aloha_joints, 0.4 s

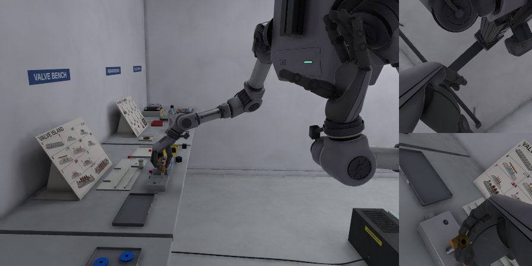R joints -15 42 92 49 -40 -11, 395 -496 89, -1 0 -100, 99 16 -1, 18, tips 15 30 124, 22 64 125, 5 62 124, -12 43 56, -28 40 51. L joints -40 11 137 7 69 5, 244 277 573, 76 -17 62, 61 -13 -78, 96, tips 15 12 123, 26 -105 124, 5 -106 125, -16 -106 122, -40 -102 103. Torso joints 668. Base. Camera 559 715 545, -26 -94 -24, -96 27 1
[-0.700, 0.199, 2.398, 0.128, 1.202, 0.080, 1.00, 0.015, 0.012, 0.123, 0.026, -0.105, 0.124, 0.005, -0.106, 0.125, -0.016, -0.106, 0.122, -0.040, -0.102, 0.103, -0.270, 0.739, 1.614, 0.855, -0.706, -0.196, 0.19, 0.015, 0.030, 0.124, 0.022, 0.064, 0.125, 0.005, 0.062, 0.124, -0.012, 0.043, 0.056, -0.028, 0.040, 0.051, 0.668, 0.000, 0.000, 0.000]

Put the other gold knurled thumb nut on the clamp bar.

[-0.699, 0.195, 2.398, 0.126, 1.201, 0.083, 1.00, 0.015, 0.012, 0.123, 0.026, -0.105, 0.124, 0.005, -0.106, 0.125, -0.016, -0.106, 0.122, -0.040, -0.102, 0.103, -0.242, 0.501, 1.633, 0.018, -0.904, 0.849, 0.03, 0.016, 0.047, 0.119, 0.021, 0.055, 0.122, 0.005, 0.052, 0.120, -0.012, 0.043, 0.056, -0.027, 0.040, 0.051, 0.668, 0.000, 0.000, 0.000]
